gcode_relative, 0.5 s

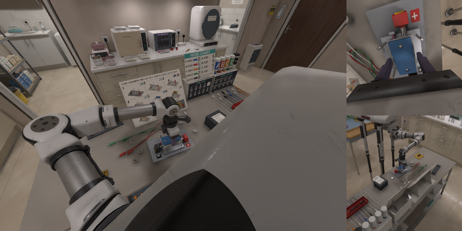R 510 -299 72, 0 0 -100, -94 35 0, 65. Base. Camera 230 -56 601, 53 -49 -69, -68 -73 0

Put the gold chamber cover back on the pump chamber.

G91 G1 X3.1 Y14.3 Z33.0
